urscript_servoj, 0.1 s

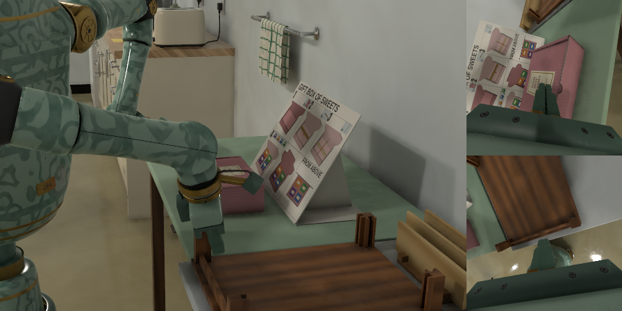R joints 92 27 -105 81 -96 62 9, 541 -68 933, 6 37 -93, 42 -85 -32, 0. L joints 0 99 -84 126 87 79 54, 245 471 888, 87 9 -48, -43 -31 -85, 1. Torso joints 359. Base. Camera 923 -1014 1412, -34 89 -30, 93 36 1
servoj([1.6024, 0.4648, -1.8292, 1.4199, -1.6832, 1.0874, 0.1558]) # right
rq_move(255) # right
servoj([0.0069, 1.7294, -1.4623, 2.1931, 1.5253, 1.3835, 0.9372]) # left
rq_move(253) # left
set_torso([0.359])
set_base([0.000, 0.000, 0.0000])

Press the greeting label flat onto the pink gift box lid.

servoj([-0.0081, 1.8466, -1.4297, 2.2664, 1.5986, 1.2206, 1.0890]) # left
rq_move(242) # left
set_base([0.000, 0.000, -0.0002])
